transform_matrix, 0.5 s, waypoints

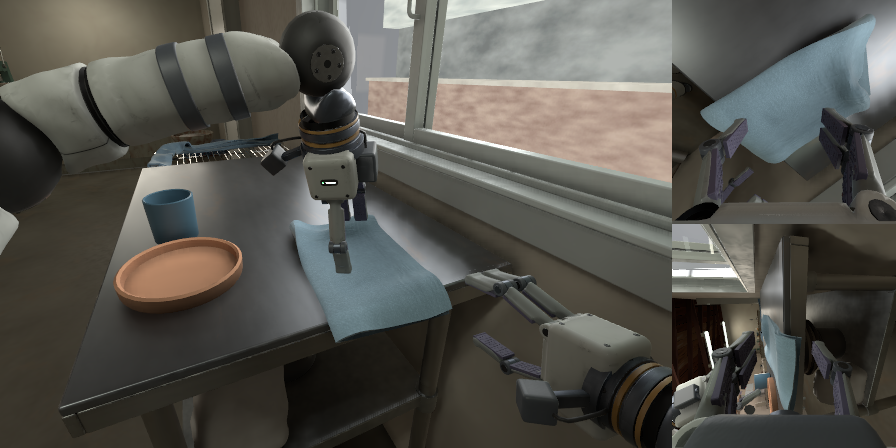R 495 -33 20, 75 62 -24, -19 -15 -97, 72. L 515 155 80, 31 -4 -95, 93 20 30, 90. Head 21 25. Camera 143 32 285, 85 32 -43, 35 -94 0
right matrix: 0.634 -0.186 0.751 0.495 -0.774 -0.152 0.615 -0.033 -0.001 -0.971 -0.240 0.020; gripper: 0.072
left matrix: -0.175 0.935 0.309 0.515 0.980 0.196 -0.038 0.155 -0.097 0.296 -0.950 0.080; gripper: 0.090
head: 0.360 0.441

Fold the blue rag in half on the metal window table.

right matrix: 0.642 -0.160 0.750 0.488 -0.767 -0.133 0.628 -0.016 -0.001 -0.978 -0.208 0.004
left matrix: 0.333 0.769 0.546 0.456 0.938 -0.212 -0.274 0.154 -0.095 0.603 -0.792 0.083
